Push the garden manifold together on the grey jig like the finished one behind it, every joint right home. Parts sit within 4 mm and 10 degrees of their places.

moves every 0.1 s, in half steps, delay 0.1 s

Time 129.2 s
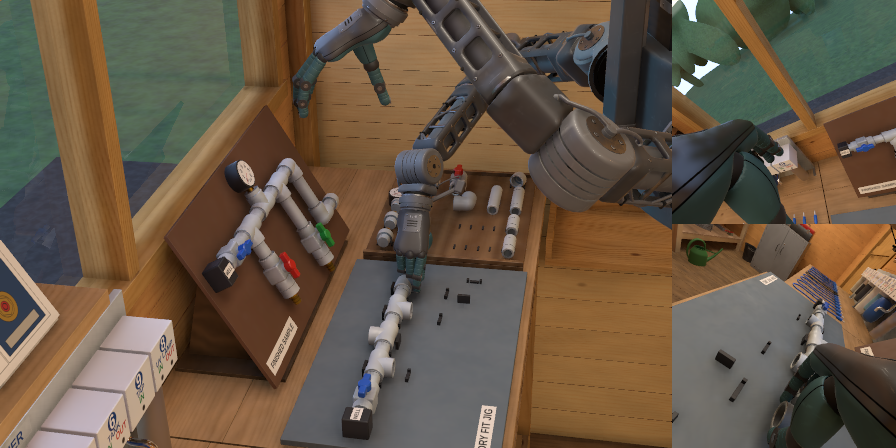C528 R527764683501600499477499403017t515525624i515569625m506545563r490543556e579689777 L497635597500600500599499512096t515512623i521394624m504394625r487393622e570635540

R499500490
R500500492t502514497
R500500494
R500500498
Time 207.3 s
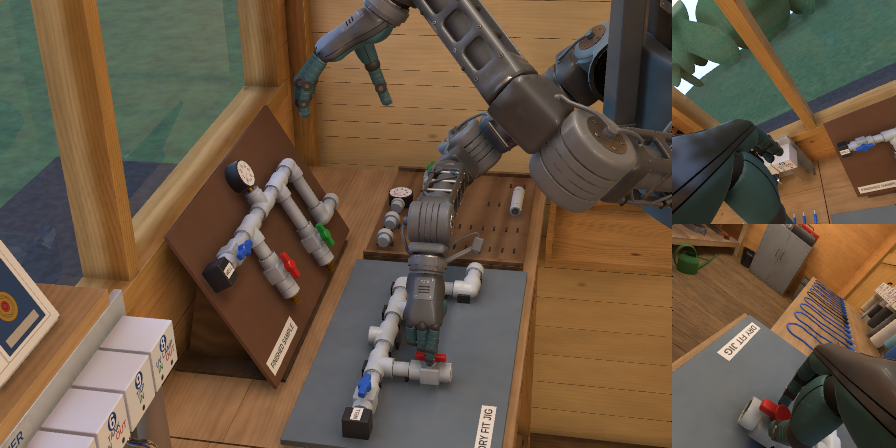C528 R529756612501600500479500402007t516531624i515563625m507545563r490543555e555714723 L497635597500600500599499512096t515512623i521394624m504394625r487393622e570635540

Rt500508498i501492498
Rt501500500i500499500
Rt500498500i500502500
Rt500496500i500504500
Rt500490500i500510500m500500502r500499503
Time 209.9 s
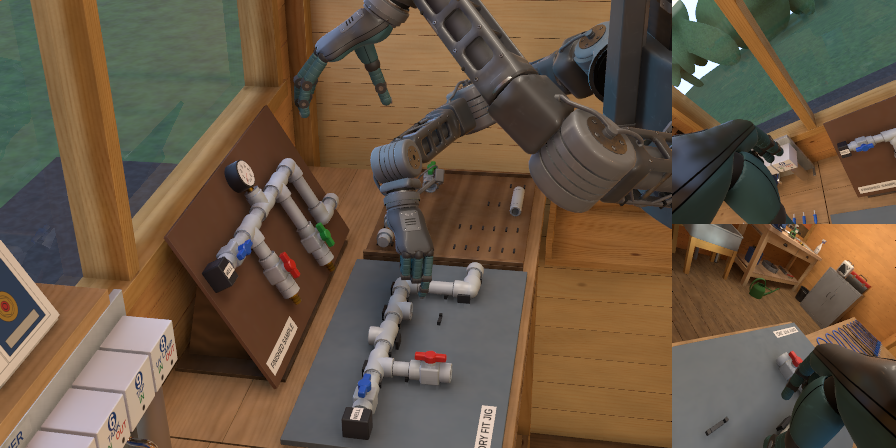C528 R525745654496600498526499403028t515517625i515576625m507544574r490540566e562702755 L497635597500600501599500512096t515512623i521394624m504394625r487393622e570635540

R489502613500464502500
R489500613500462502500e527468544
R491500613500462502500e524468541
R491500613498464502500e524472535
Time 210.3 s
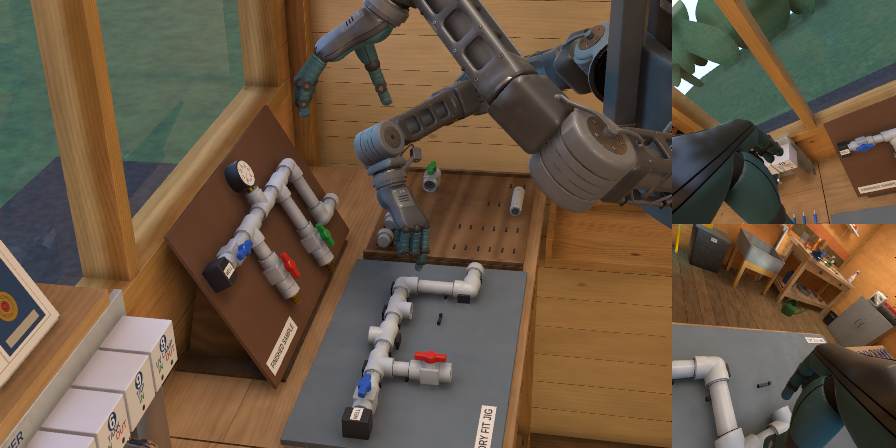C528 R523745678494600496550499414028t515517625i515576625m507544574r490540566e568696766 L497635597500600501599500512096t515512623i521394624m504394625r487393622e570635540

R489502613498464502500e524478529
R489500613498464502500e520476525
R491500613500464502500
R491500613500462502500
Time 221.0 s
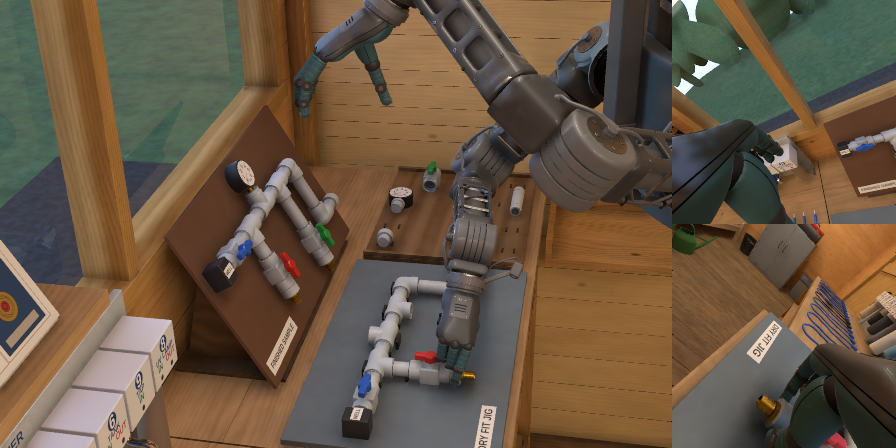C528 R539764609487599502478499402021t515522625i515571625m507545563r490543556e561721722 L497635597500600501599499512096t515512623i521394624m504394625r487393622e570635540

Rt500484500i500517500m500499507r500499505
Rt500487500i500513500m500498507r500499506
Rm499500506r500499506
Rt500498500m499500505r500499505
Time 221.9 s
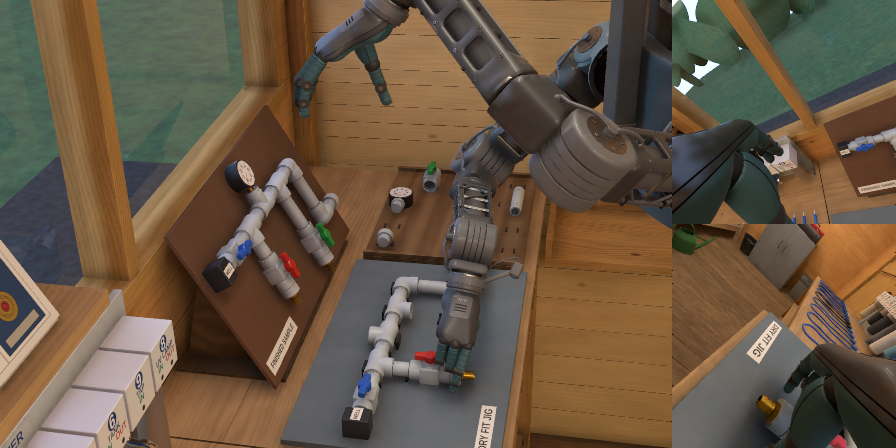C528 R540764610487599502478499402044t515506625i515587625m506543574r490540566e561721722 L497635597500600500599499512096t515512623i521394624m504394625r487393622e570635540

R498458500500504498500
R496438504500508498500
R487430525500514500500
R475434556500520498500
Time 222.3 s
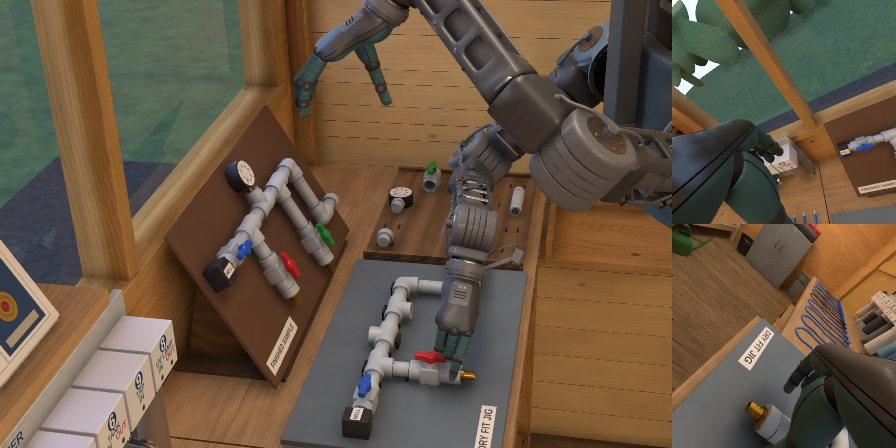C528 R539756610488599502476499403044t515506625i515587625m506543574r490540566e559719722 L497635597500600500599499512096t515512623i521394624m504394625r487393622e570635540

R465452584500526498500
R458474599500530498500
R458492605500530498500
R458500607500528496500
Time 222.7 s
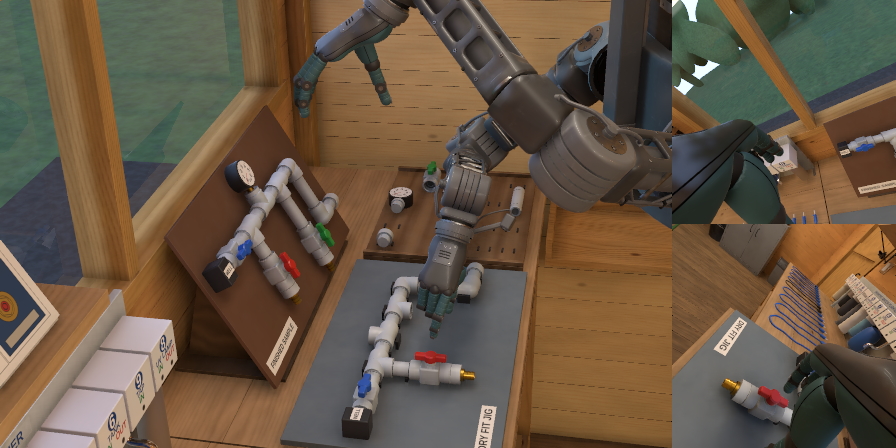C528 R532745628490599504457499410044t515506625i515587625m506543574r490540566e562716738 L497635597500600501599499512096t515512623i521394624m504394625r487393622e570635540

R458500607500528496500
R460500607500528498500
R462500608498530498500e537468580
R464502608498530498500e539464578
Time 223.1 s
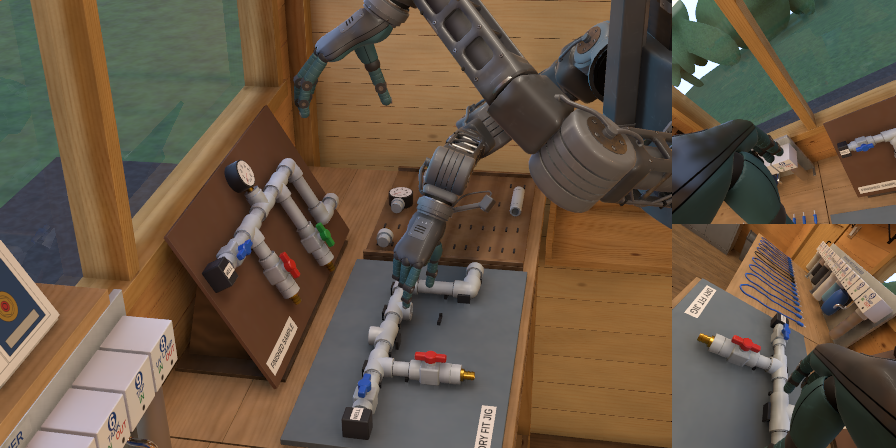C528 R524745647492600505442500419044t515506625i515587625m506543574r490540566e567713751 L497635597500600501599500512096t515512623i521394624m504394625r487393622e570635540

R467502610500528498500
R470500608500528498500
R473500610498528498500
R475500612498528498500
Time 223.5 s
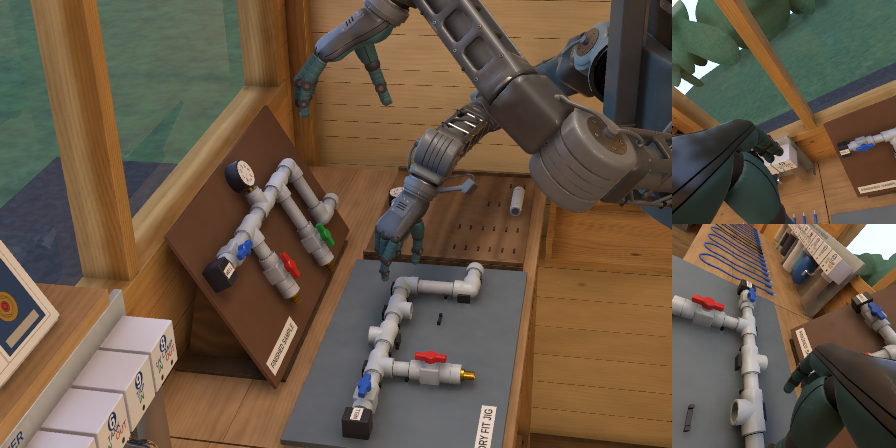C528 R517745672495600505424500435044t515506625i515587625m506543574r490540566e578702770 L497635597500600501599499512096t515512623i521394624m504394625r487393622e570635540

R479500613498528500500
R483500613498530500500
R487500613498530498500
R489500613498528498500
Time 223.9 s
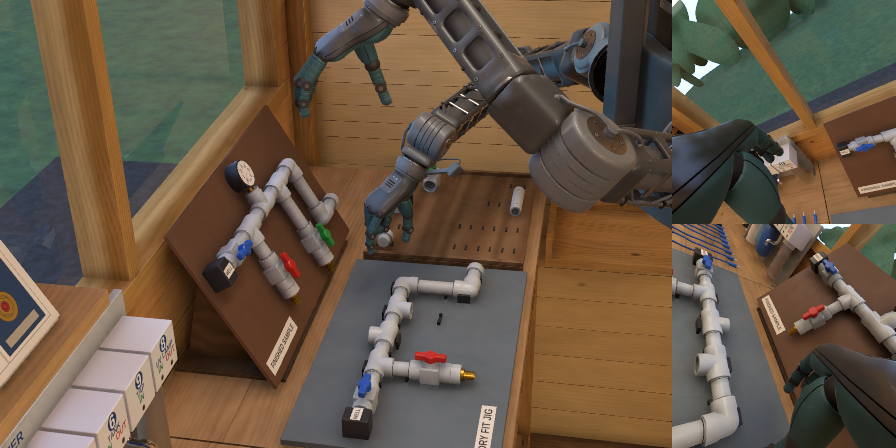C528 R512746696497600504413499452044t515506625i515587625m506543574r490540566e589690781 L497635597500600501599499512096t515512623i521394624m504394625r487393622e570635540

R495500615498528498500
R501500614498530498500
R505500614498530500500
R511500614500528500500
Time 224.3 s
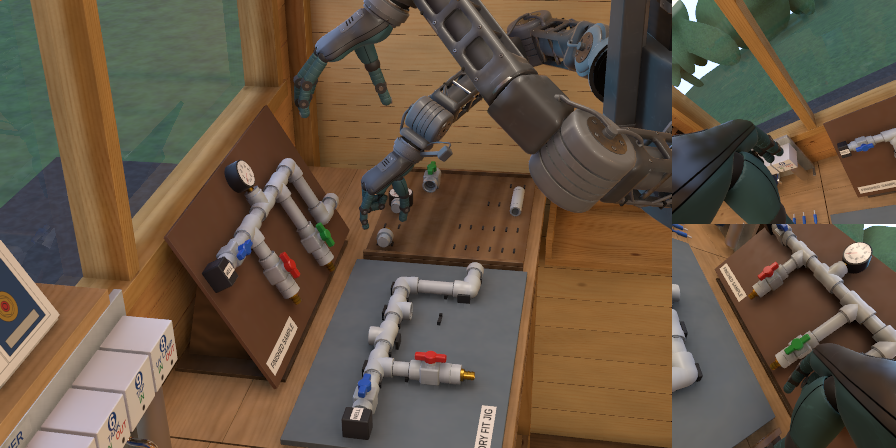C528 R511746716499600503405500468044t515506625i515587625m506543574r490540566e596677787 L497635597500600501599499512096t515512623i521394624m504394625r487393622e570635540

R517500613498528500500
R521500613498528498500
R523502613498528498500
R523502611498530500500e534434496
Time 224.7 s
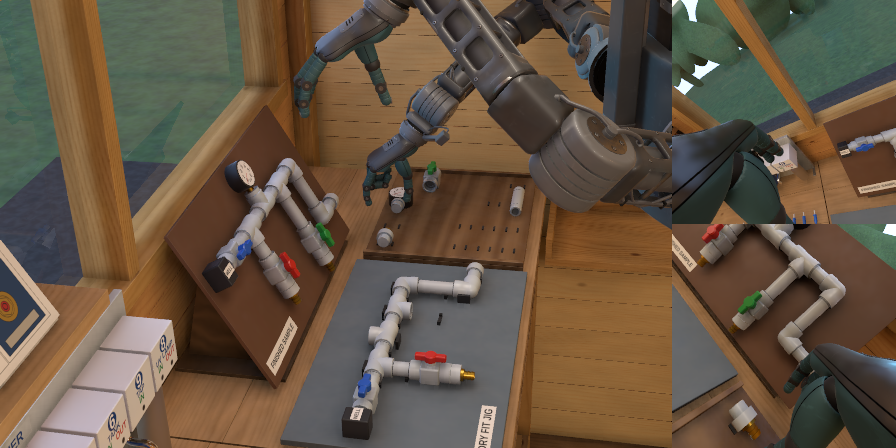C528 R514746740500600502401500488044t515506625i515587625m506543574r490540566e604656790 L497635597500600501599499512096t515512623i521394624m504394625r487393622e570635540

R523502611498530500500
R523502613498528500500
R520510605498526500500
R517518587498524500500
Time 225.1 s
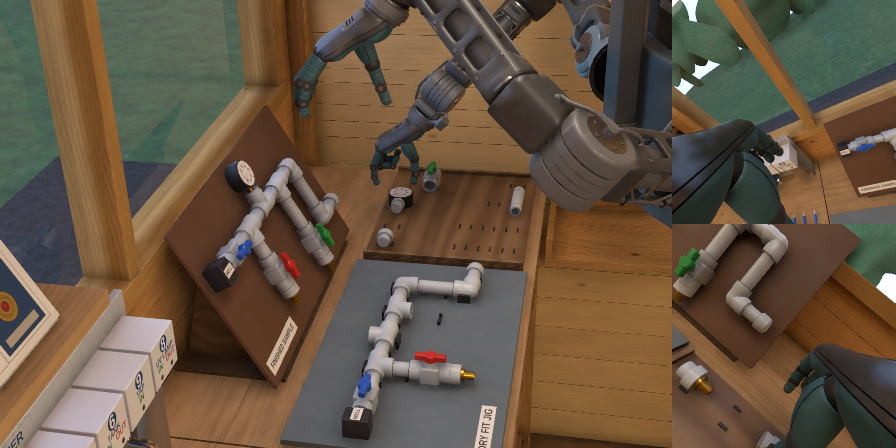C528 R519746766500600500401500511044t515506625i515587625m506543574r490540566e612642788 L497635597500600501599500512096t515512623i521394624m504394625r487393622e570635540

R514528561498518500500
R508534538500510500500
R503530516
R500514504
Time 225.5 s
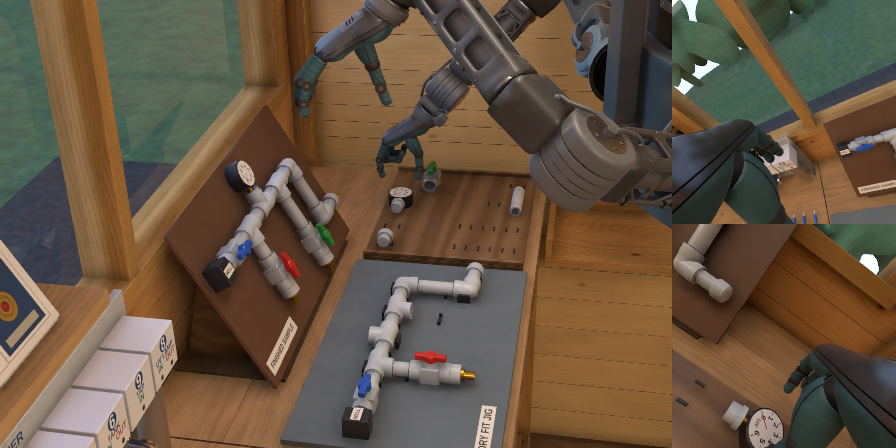C528 R522752777500600498402500522044t515506625i515587625m506543574r490540566e612645789 L497635597500600501599499512096t515512623i521394624m504394625r487393622e570635540

hold
hold
R500510500
R500522500
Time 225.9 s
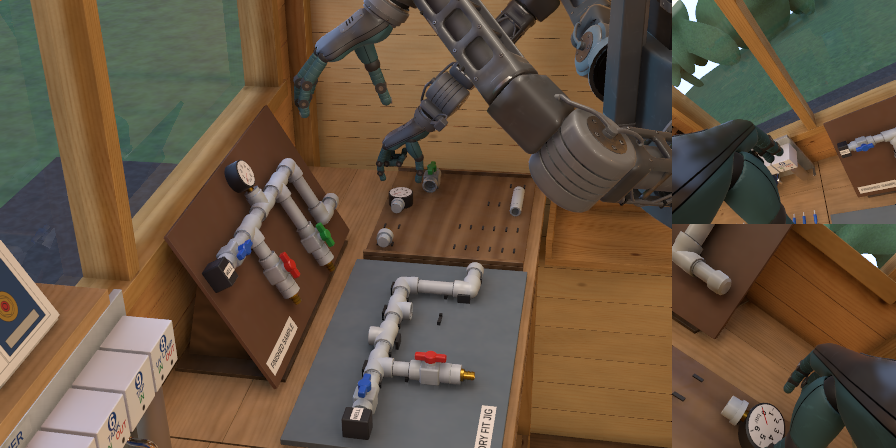C528 R522753777500600499402500522044t515506625i515587625m506543574r490540566e612645789 L497635597500600501599499512096t515512623i521394624m504394625r487393622e570635540

R500534500
R500538500
R500536500
R500532500
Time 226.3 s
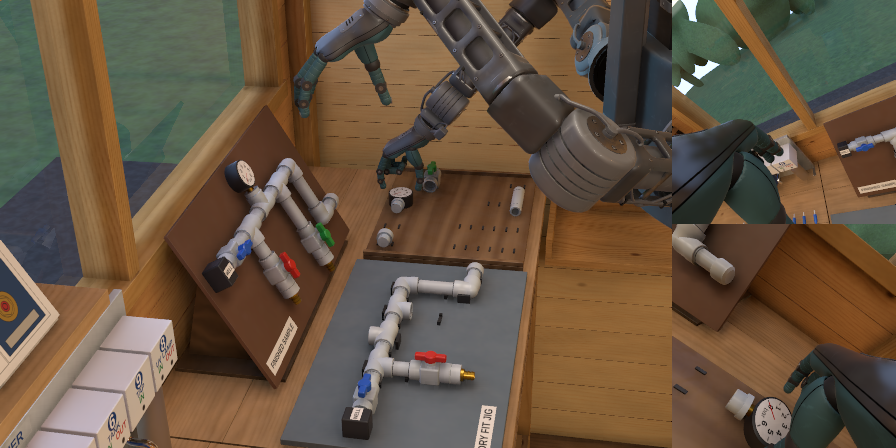C528 R522759777500600499402500522044t515506625i515587625m506543574r490540566e610650790 L497635597500600500599499512096t515512623i521394624m504394625r487393622e570635540

R500524500
R500516500
hold
R500502500
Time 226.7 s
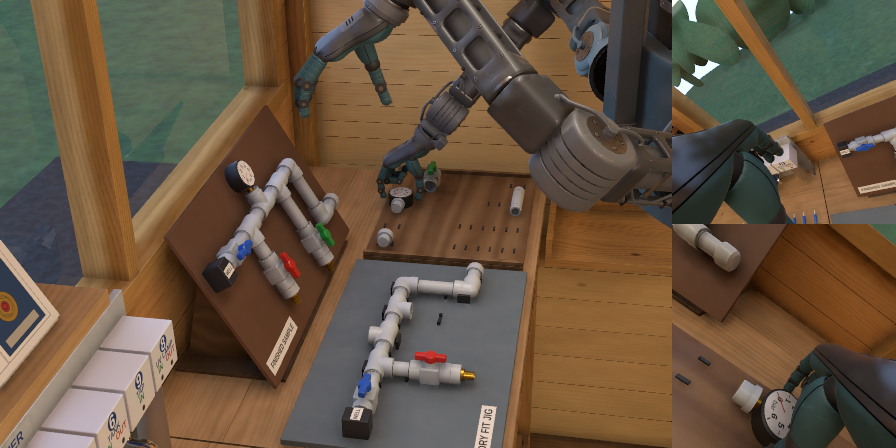C528 R522765777500600499402500522044t515506625i515587625m506543574r490540566e609653790 L497635597500600500599499512096t515512623i521394624m504394625r487393622e570635540

hold
hold
Rt500510500i500490500
hold
Rt500509500i500495500
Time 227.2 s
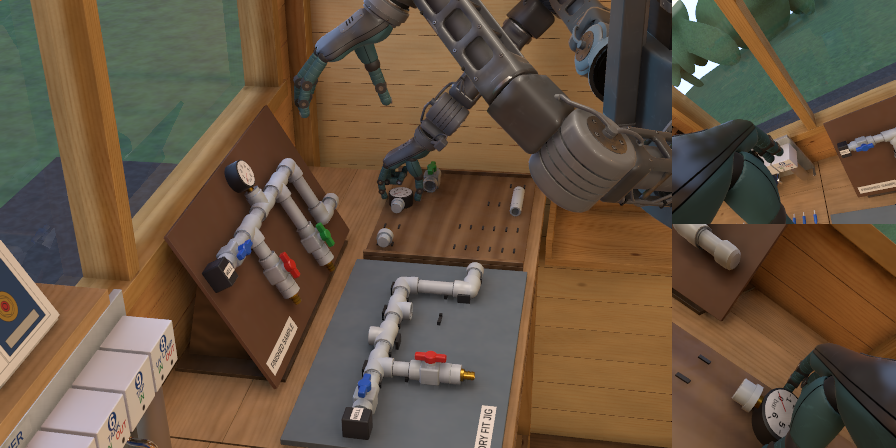C528 R522765777500600499402500522036t515511625i515581626m506543574r490540566e609654790 L497635597500600500599499512096t515512623i521394624m504394625r487393622e570635540

Rt500499500i500498500
Rt501505499i501491499m500500498r500500499
Rt501511498i501485498m500500497r500500497
R500492500t501515498i501485498m500500497
R500476500t500518498i501483498m500500497r500500497
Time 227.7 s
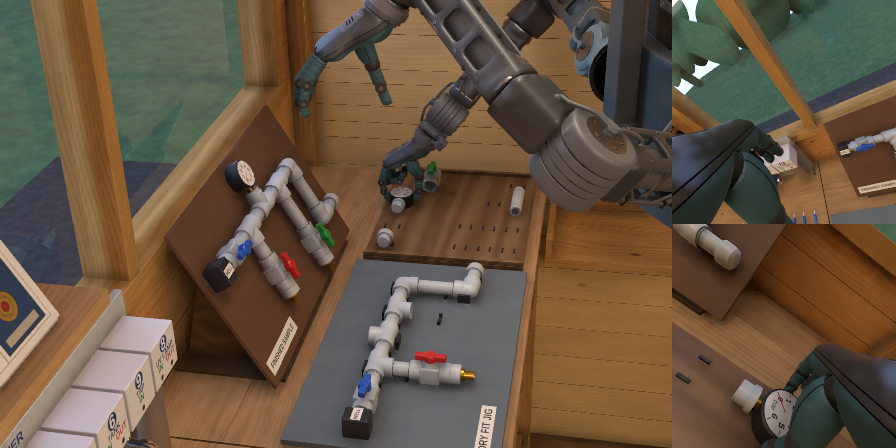C528 R522764777500600499402500522034t515512624i515578625m506544571r490540563e609653790 L497635597500600500599499512096t515512623i521394624m504394625r487393622e570635540

R498454498500496500500m500500497r500500497
R498434494500490500500i502483497m500500497
R492426470500480500500t501517498m500500497r500500497
R484432439500472500500
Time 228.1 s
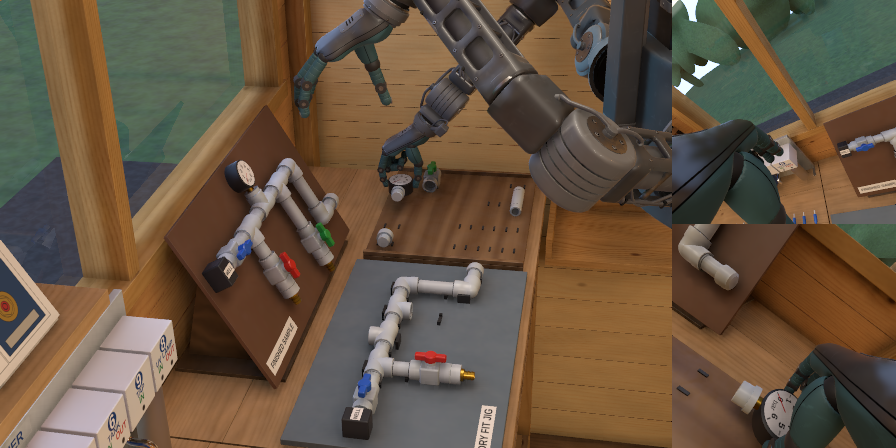C528 R521752775500600499401500515033t515512624i515578625m506544567r490541560e611644789 L497635597500600501599499512096t515512623i521394624m504394625r487393622e570635540

R475452409500466500500m500500497r500501497
R470476394500464500500
R469492388500464500500m500500497r500501498
R469498386500464500500
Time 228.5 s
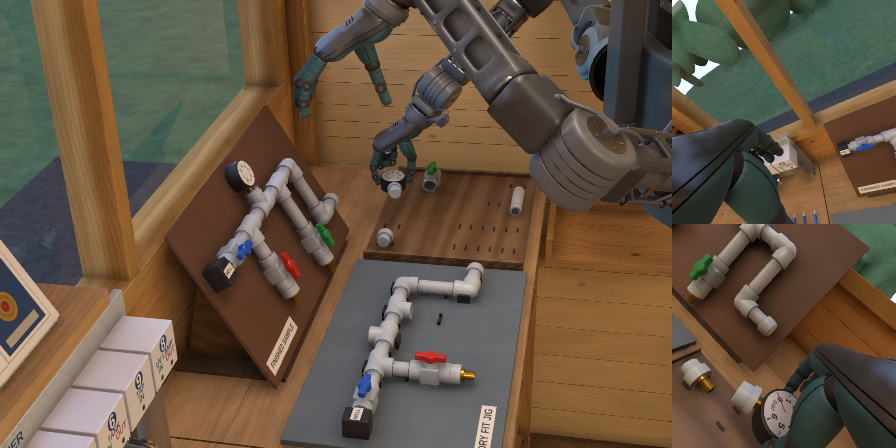C528 R516746757500600499400500493033t515512624i516578625m506544565r490541557e608643788 L497635597500600500599499512096t515512623i521394624m504394625r487393622e570635540

R469500386500464500500m500501499r500501499
R469500386498464500500
R469500388498464500500
R469500388498464500500
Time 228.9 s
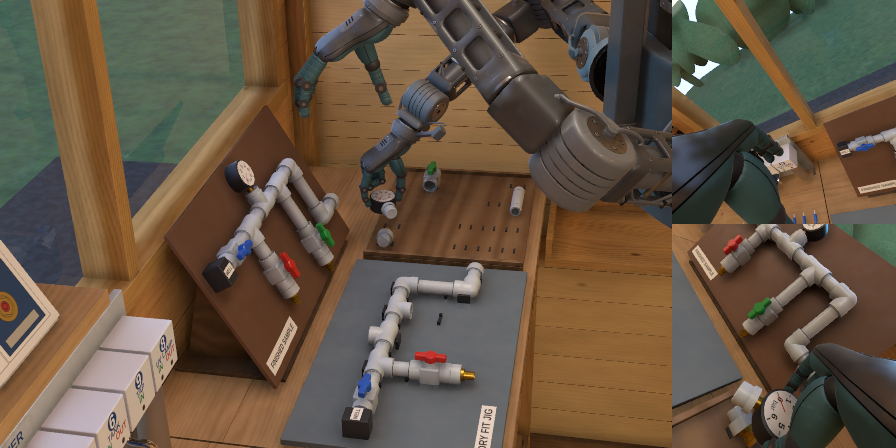C528 R509746731500600499406500465034t515512624i516578625m506545563r490543556e601665790 L497635597501600500599499512096t515512623i521394624m504394625r487393622e570634540

R469500388500464500500
R469498388500464502500
R467498386500464502500
R467500388500466500500
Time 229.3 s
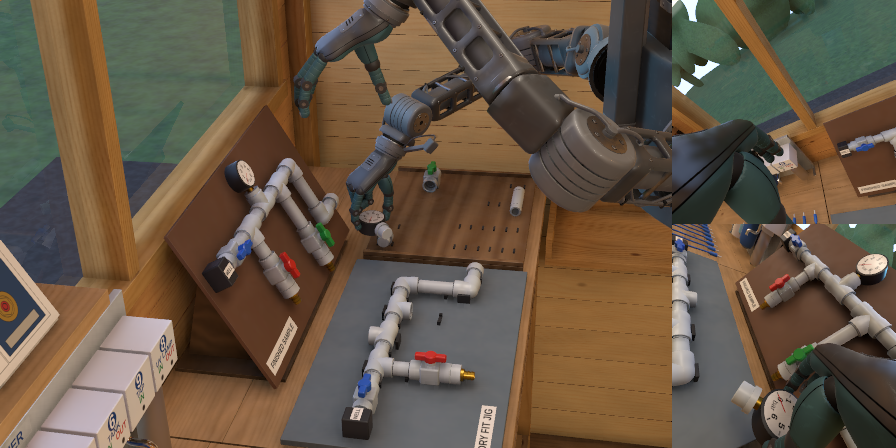C528 R503746708500600499418500442034t515512624i516578625m506545563r490543556e591691782 L497635597501600500599499512096t515512623i521394624m504394625r487393622e570634540

R469500386500466500500
R469500388500464500500
R469500388500464500500
R469498388500464500500
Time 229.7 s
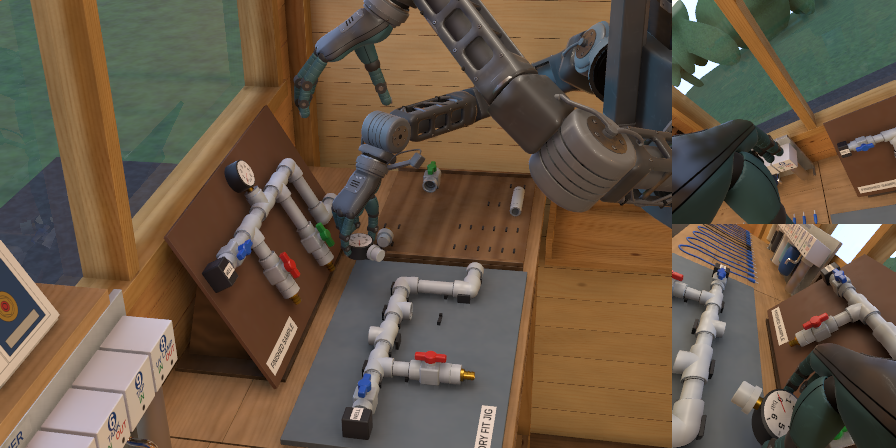C528 R498746687501600499433500425034t515512624i516578625m506545563r490543556e580703770 L497635597501600500599499512096t515512623i521394624m504394625r487393622e570634540

R469498388500466502500
R469500388500466502500
R469504388498466500500
R469514390498464500500
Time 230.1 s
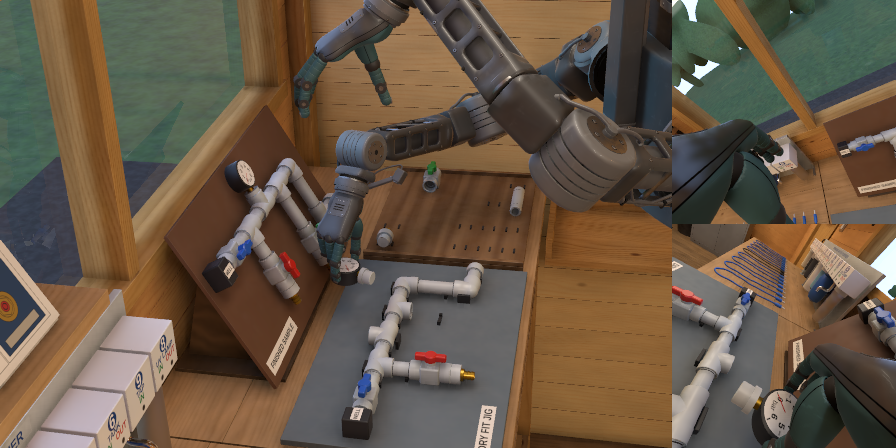C528 R491746661500600499457499410034t515512624i516578625m506545563r490543556e562710747 L497635597500600500599499512096t515512623i521394624m504394625r487393622e570634540

R474530403500466500500
R482548429500472502500
R487554457500480502500
R495550480500488500500
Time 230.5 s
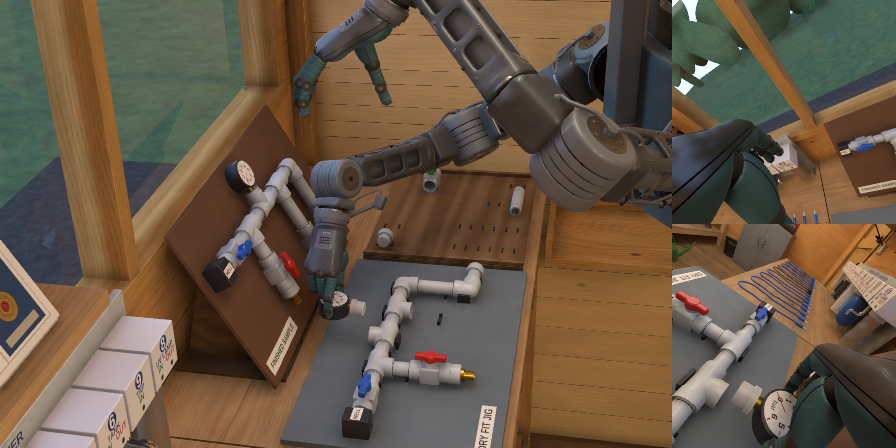C528 R487753646500600499475499403034t515512624i516578625m506545563r490543556e555710733 L497635597500600500599499512096t515512623i521394624m504394625r487393622e570634540

R498532492t503517498i501484497m500501499r500501500
R500516500
hold
hold
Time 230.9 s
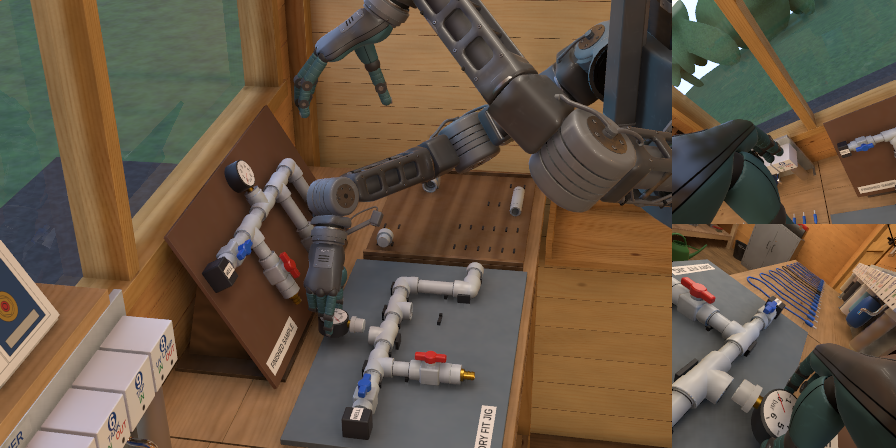C528 R486759644501600499478499402034t517512625i515578625m506546562r490543556e555712729 L497635597500600500599499512096t515512623i521394624m504394625r487393622e570635540

Rt500518498
R502504498500498500500
R506512496500496500500
R510520493500494500500
R508522496e500502500
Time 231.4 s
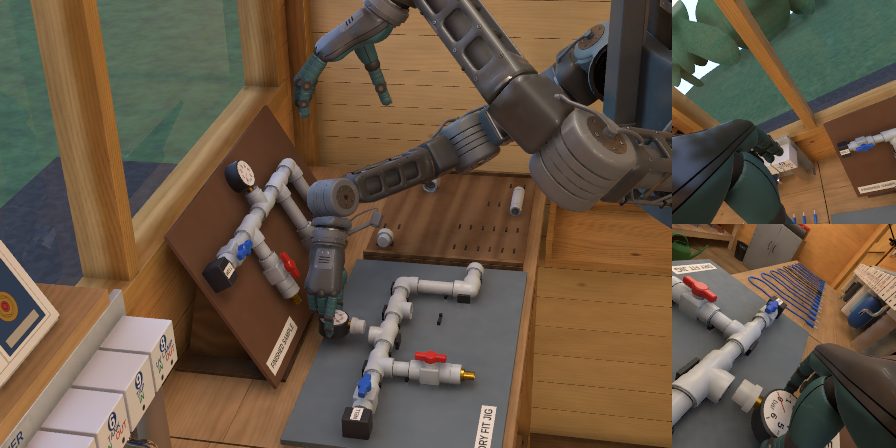C528 R487760644500600499480499402034t516512625i515578625m506546562r490543556e555712728 L497635597500600501599499512096t515512623i521394624m504394625r487393622e570635540

R504520498500498500500t500517498
R500514502
R500510500
hold
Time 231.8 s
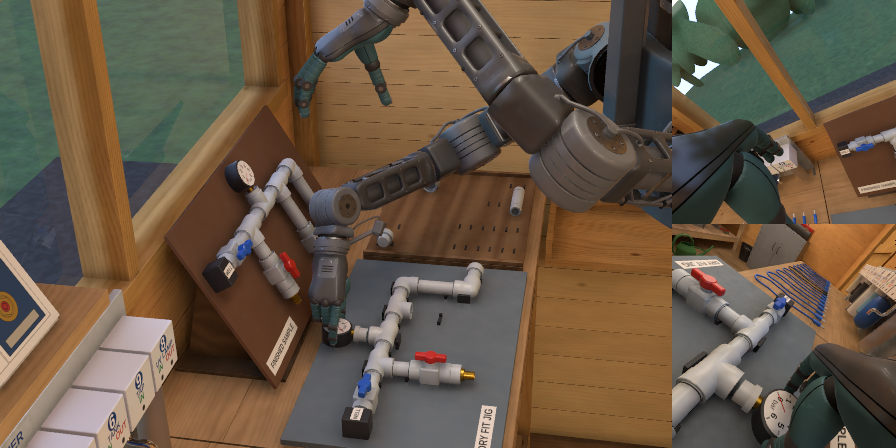C528 R488764643500600499482499402034t516512625i515578625m506546562r490543556e555713728 L497635597500600500599499512096t515512623i521394624m504394625r487393622e570635540

hold
hold
R502500500t499517498
R506498500500502500500
R510498497
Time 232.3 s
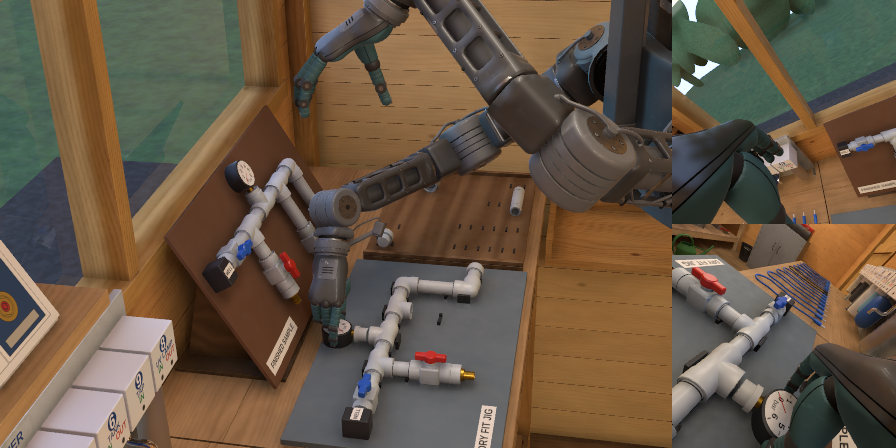C528 R488764643500600499481499402034t515512625i515578625m506546562r490543556e556713728 L497635597500600500599499512096t515512623i521394624m504394625r487393622e570635540

R512498497
R512500497
R512500497
R512500497
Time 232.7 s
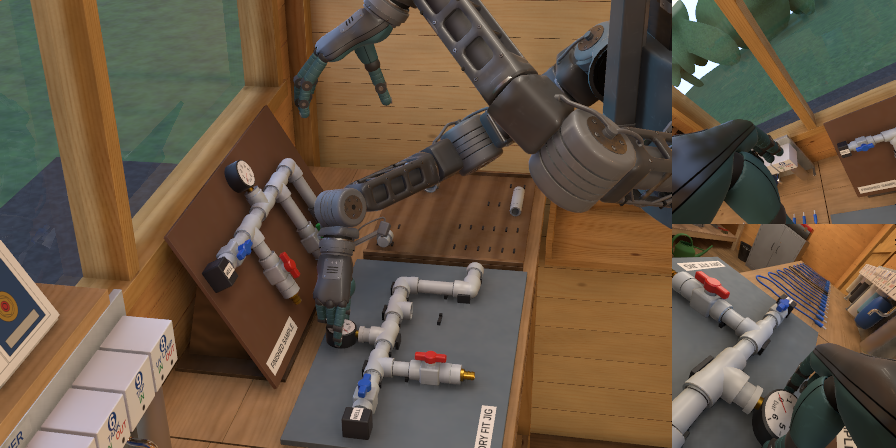C528 R491764643500600499481499402034t514513625i515578625m506546562r490543556e556714730 L497635597500600501599499512096t515512623i521394624m504394625r487393622e570635540

R512500499
R510500499
R508500500
hold
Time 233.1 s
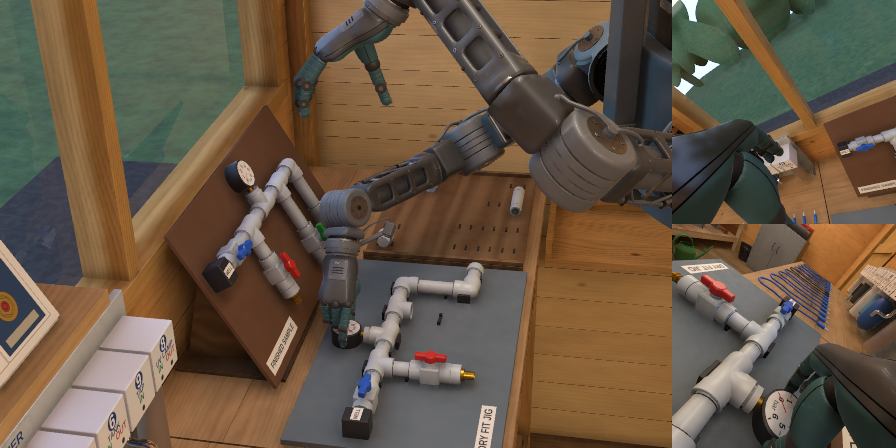C528 R493764642500600499481499402034t515513625i515578625m506546562r490543556e557715731 L497635597500600501599499512096t515512623i521394624m504394625r487393622e570635540

hold
hold
R500500500t500511499i501490499
Rt500502500i500498500
Rt500498500i500502500
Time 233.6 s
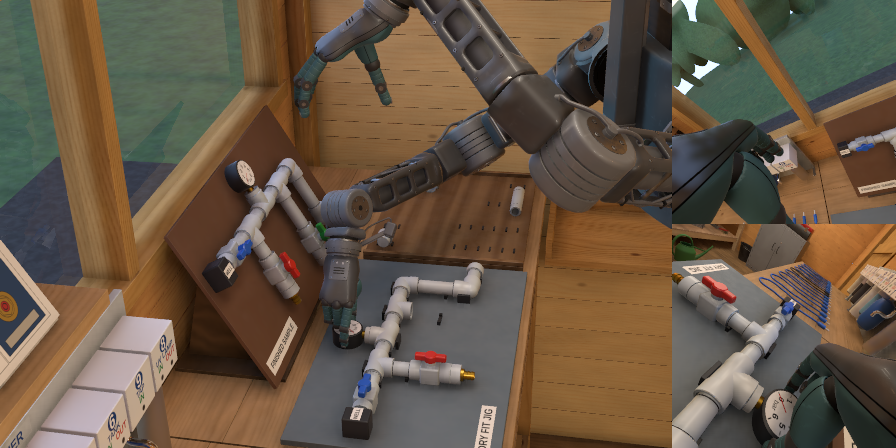C528 R493764642501600499481499402034t515512625i515578625m506546562r490543556e557715731 L497635597500600500599499512096t515512623i521394624m504394625r487393622e570635540

Rt500496500i500503500
Rt500494500i500507500m500499502r500499501
Rm500498506r500498505
Rt500498500m500498507r500499505
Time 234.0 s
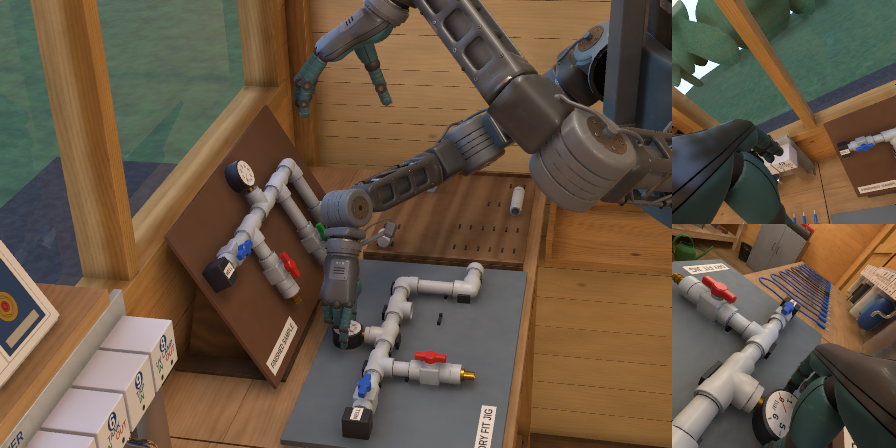C528 R493764642501600499481499402042t515507625i515584625m506545564r490543557e557715731 L497635597500600500599499512096t515512623i521394624m504394625r487393622e570635540

Rt500501500m500499507r500499505
R500498500m500500506r500499505
hold
R500492500r500499503
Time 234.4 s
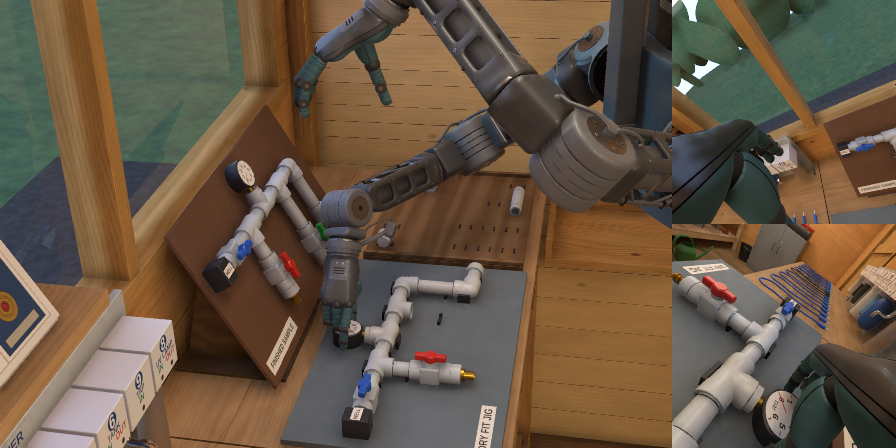C528 R493764642501600499481499402043t515507625i514586625m506543572r490541563e557715731 L497635597500600500599499512096t515512623i521394624m504394625r487393622e570635540

R500480500
R500462502500498500500m500500501
R502444504500494500500
R511432515500488500500
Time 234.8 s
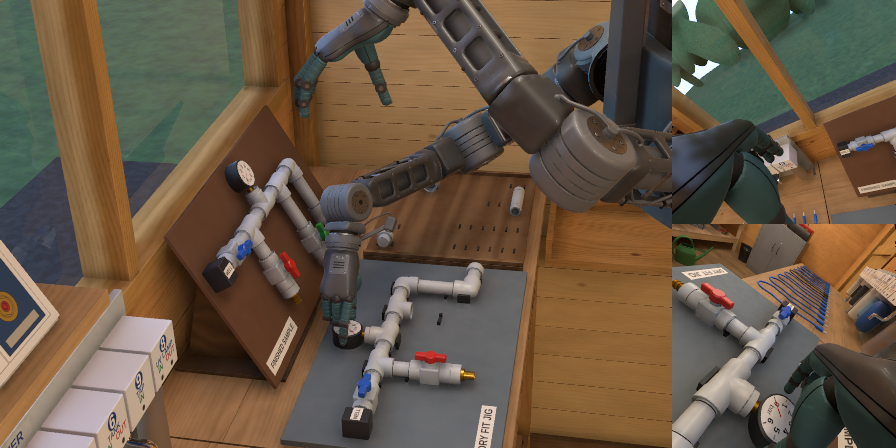C528 R493760642500600499481499402043t515507625i514586625m506543574r490540566e557713731 L497635597500600500599499512096t515512623i521394624m504394625r487393622e570635540

R530432540500480500500
R548446567500472500500
R561470582500470498500
R565488588500470498500
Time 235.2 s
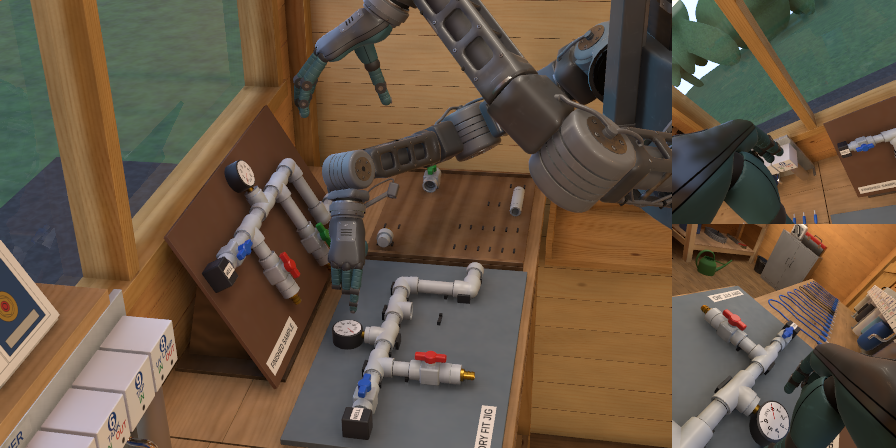C528 R500746652500600499497499400043t515507625i514587625m506543574r490540566e559709744 L497635597500600501599499512096t515512623i521394624m504394625r487393622e570635540

R570500590502468498500
R568502590502468498500
R568502590500468498500
R568502592500470498500
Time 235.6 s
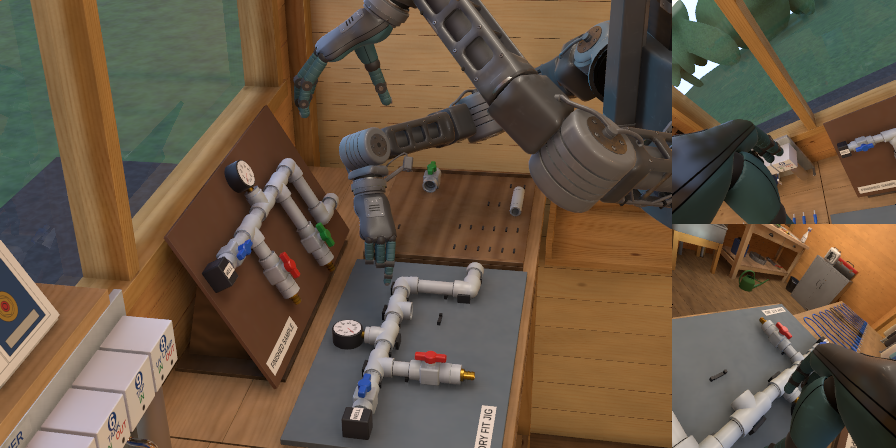C528 R514745671500600499519499402043t515507625i514587625m506543574r490540566e569706759 L497635597500600501599499512096t515512623i521394624m504394625r487393622e570635540

R568502592500470498500
R568502590500470500500
R568502590500468500500
R568502590502468498500
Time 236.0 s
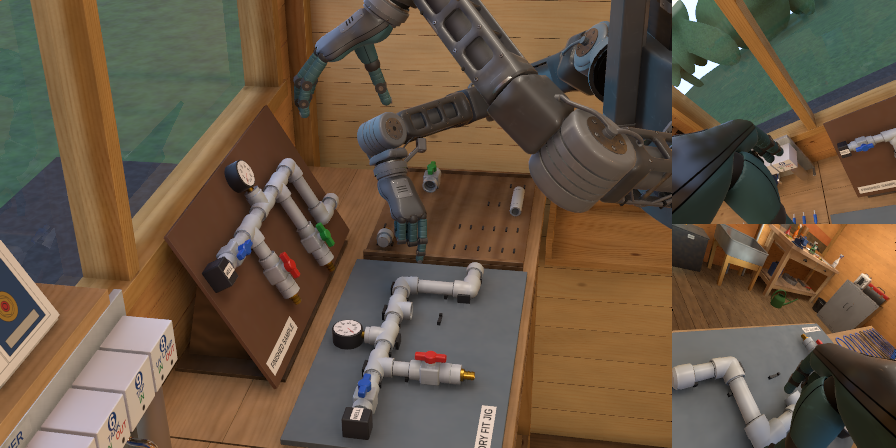C528 R528745689499600499540499408043t515507625i514587625m506543574r490540566e581699773 L497635597500600501599499512096t515512623i521394624m504394625r487393622e570635540

R566500590502470498500
R566500590500470498500
R566500590500470498500
R565500588500470500500
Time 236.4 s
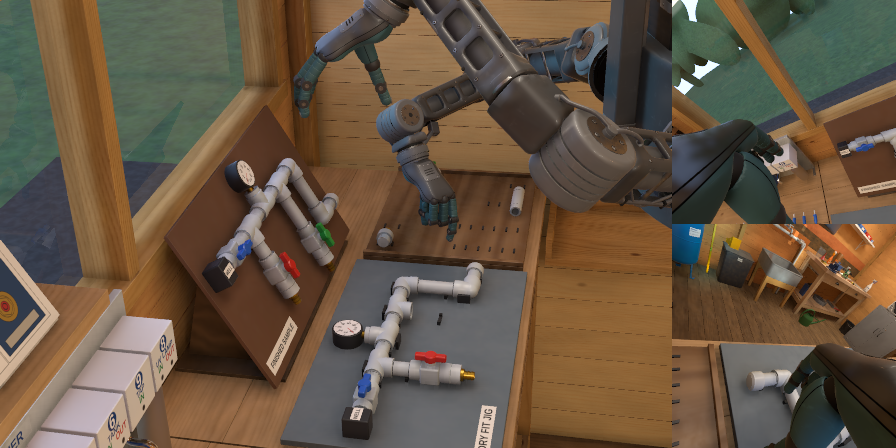C528 R541745708500600499559499419043t515507625i514587625m506543574r490540566e592686784 L497635597500600501599499512096t515512623i521394624m504394625r487393622e570635540

R567500588502470500500
R568500590502470500500
R566500590500470498500
R566500590500468498500
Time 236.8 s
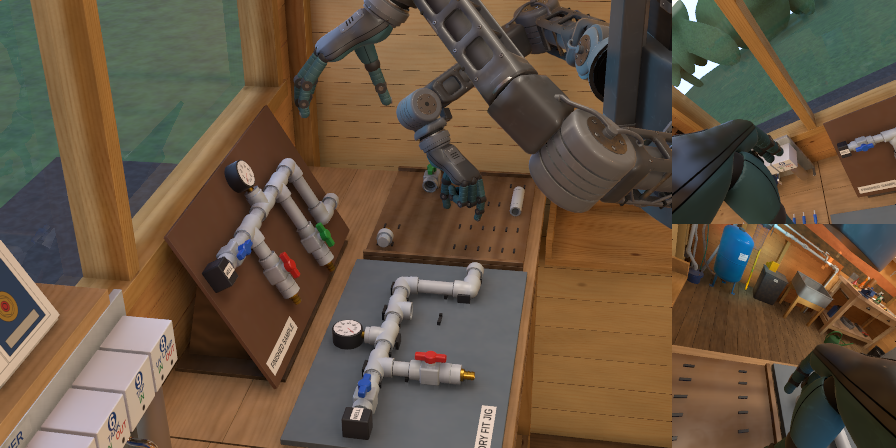C528 R555746727499600499575500433043t515507625i514587625m506543574r490540566e601663790 L497635597500600501599499512096t515512623i521394624m504394625r487393622e570635540

R568502590500468498500e532402498
R568500590500470500500
R566500590500470500500
R566500590500470500500
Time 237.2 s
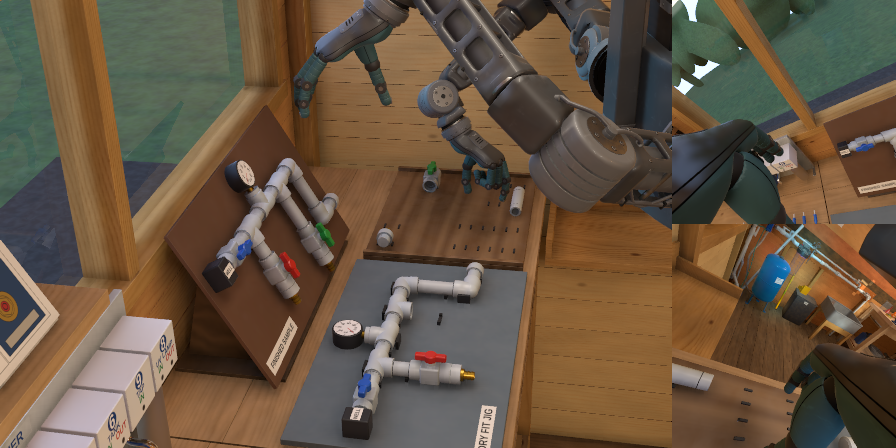C528 R567746743500600499586500449043t515507625i514587625m506543574r490540566e607648789 L497635597500600501599499512096t515512623i521394624m504394625r487393622e570635540

R567504588500468498500
R563510584502470500500
R552522571502474500500
R539530552500480500500
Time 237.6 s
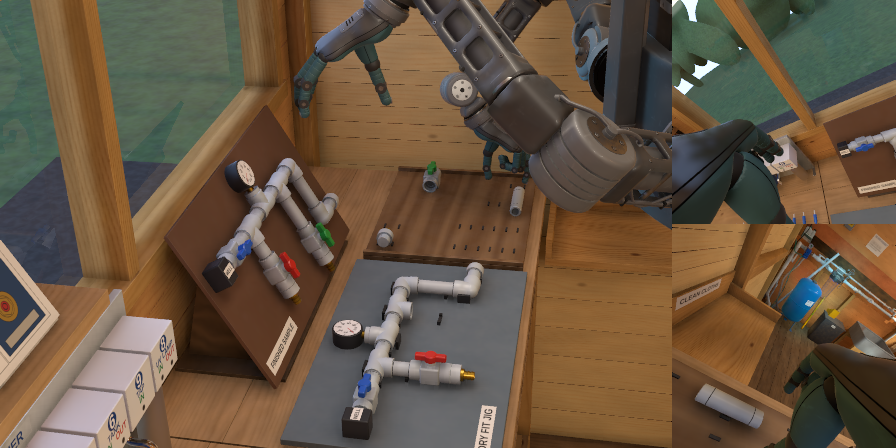C528 R580747761500600499595500469043t515507625i514587625m506543574r490540566e612634786 L497635597500600501599499512096t515512623i521394624m504394625r487393622e570635540

R524536531500488500500
R511530515
R504518504
hold
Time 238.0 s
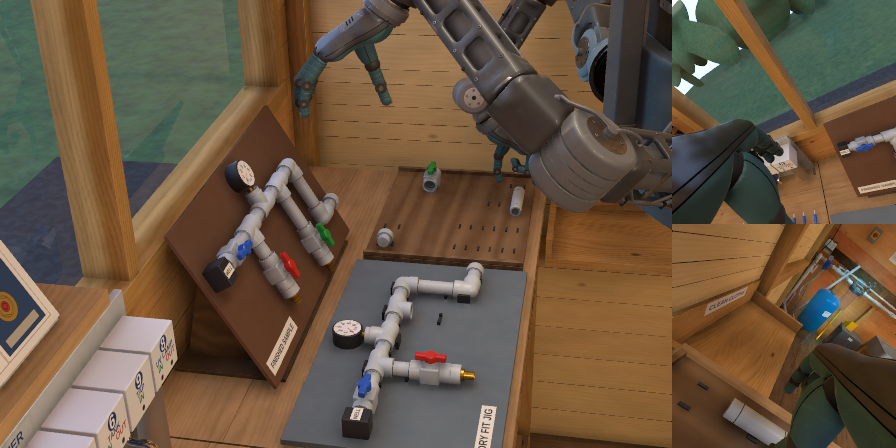C528 R586753769500600499598500478043t515507625i514587625m506543574r490540566e611634786 L497635597500600501599499512096t515512623i521394624m504394625r487393622e570635540

hold
hold
R498510500t500508500i500490500
R498522500500498498500t500510500i500488500
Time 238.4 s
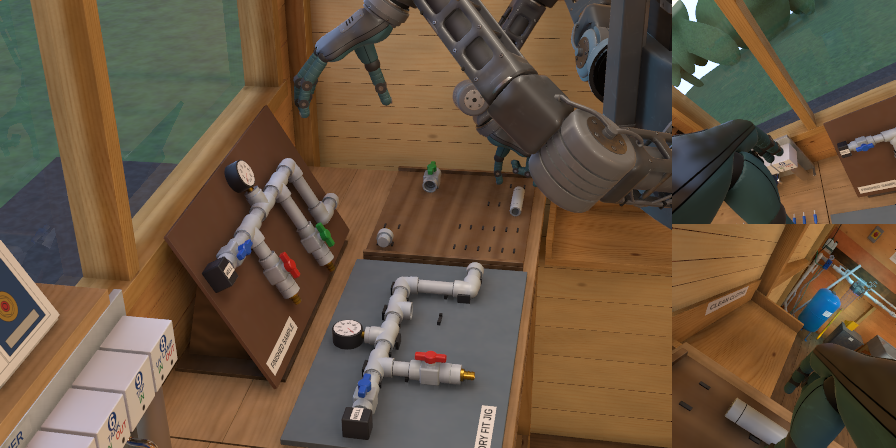C528 R586755769500600499598500478040t515509625i514584625m506543574r490540566e611635786 L497635597500600501599499512096t515512623i521394624m504394625r487393622e570635540

R500532500t500510500i500488500
R500536500t500508500i500495500
R500536500t501500500i501497500
R500532500t501505499i501491499m500500498r500500499
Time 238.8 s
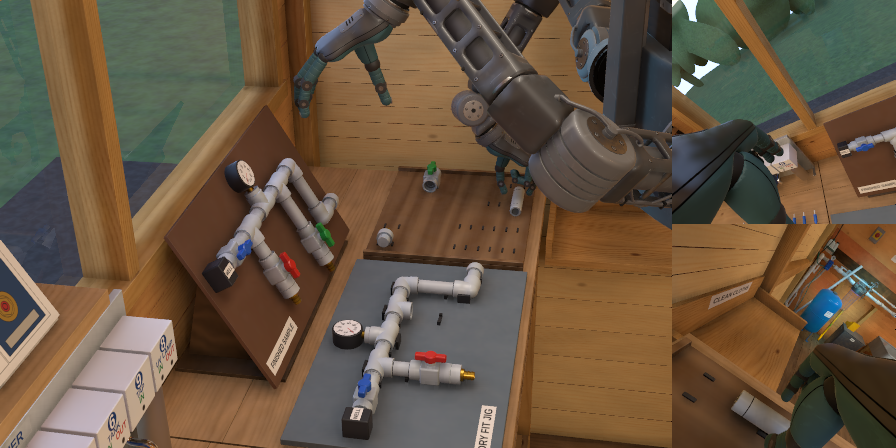C528 R586761769501600499598499479024t514519625i515574625m506543574r490540566e609640787 L497635597500600500599499512096t515512623i521394624m504394625r487393622e570635540

R500524500t500501500i500497500m500501500r500500501
R500516500t500508499i500493499m500500499r500500499
R500508500t500501500i500503500m500500501r500500501
Ri500503500
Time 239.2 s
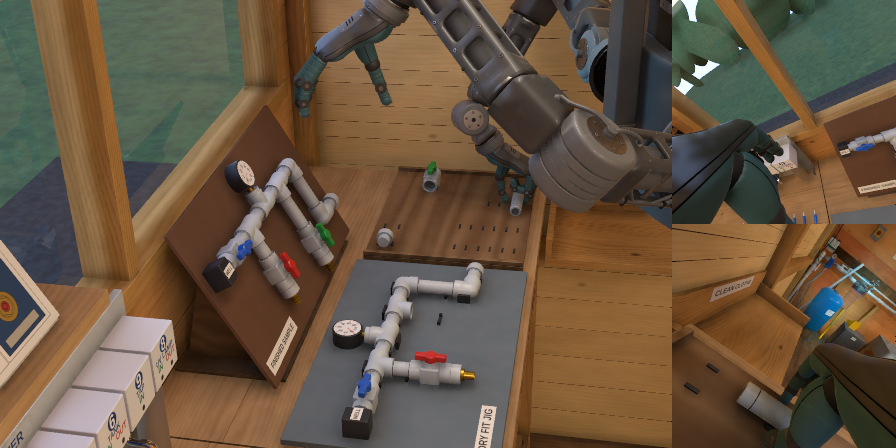C528 R586765769500600499598499479017t515524624i515567625m506543573r490540566e608644789 L497635597500600500599499512096t515512623i521394624m504394625r487393622e570635540

hold
hold
Rt500506500i500495500
Rt500501500i500499500
Rt500506499i500494499m500500499r500500498
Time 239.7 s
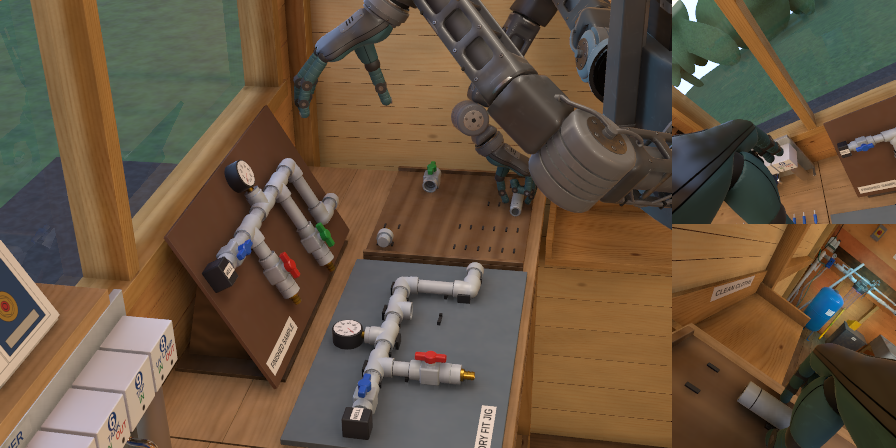C528 R586766769500600499598499479016t515525624i516569625m506543574r490540567e608645789 L497635597500600500599499512096t515512623i521394624m504394625r487393622e570635540

Rt500504500i500496500m500500501r500500499
Rt500503500
Rt500502501i500497501m500500501r500500501
Rt500503499i500497499m500500499
